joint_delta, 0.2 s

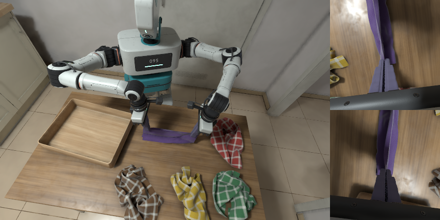R joints 116 35 -101 101 -69 81 -1, 454 -103 83, 6 13 -99, 91 -41 0, 2. L joints 114 21 -110 67 -57 87 -72, 542 108 84, -7 -14 -99, -92 40 0, 2. Torso joints 196. Base. Camera 870 -168 800, -56 20 -80, 26 96 6

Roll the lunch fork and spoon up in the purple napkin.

R505509508528504492521501 L507527505538504498506501 B500500500
